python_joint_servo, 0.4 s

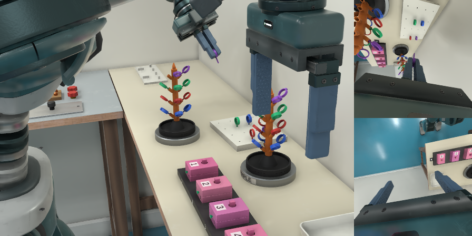R joints 1 102 14 126 -72 95 -142, 315 -363 324, 0 0 -100, 0 100 0, 110. L joints 111 77 -123 98 -53 48 93, 487 333 228, 34 -56 -76, 94 11 34, 6. Torso joints 478. Base. Camera 88 -767 515, 24 90 -37, 96 -27 -5
right.servo_j([0.016, 1.775, 0.242, 2.199, -1.253, 1.654, -2.478])
right.gripper.move(0.110)
left.servo_j([1.936, 1.343, -2.152, 1.711, -0.933, 0.841, 1.628])
left.gripper.move(0.006)
torso.move(0.478)
base.move(0.000, 0.000, 0.000)

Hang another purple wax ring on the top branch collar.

right.servo_j([0.017, 1.777, 0.244, 2.198, -1.251, 1.655, -2.478])
left.servo_j([2.048, 1.779, -2.082, 2.069, -1.136, 0.923, 1.571])
left.gripper.move(0.000)
torso.move(0.477)
